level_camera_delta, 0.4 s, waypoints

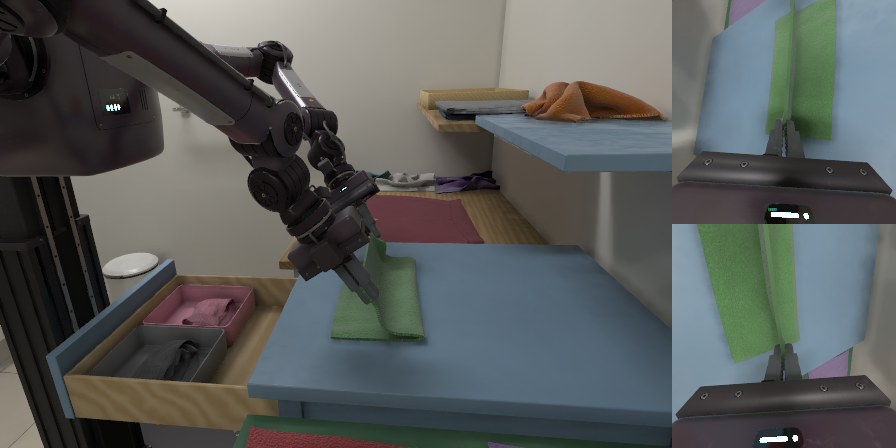R 37 295 533, 57 82 -3, 82 -57 -11, 3. L 63 296 774, 43 73 -53, -82 57 11, 4. Base. Camera 510, -1 33 94, 100 4 0

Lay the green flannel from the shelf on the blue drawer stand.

R475523502499500493499 L472522503500499494498
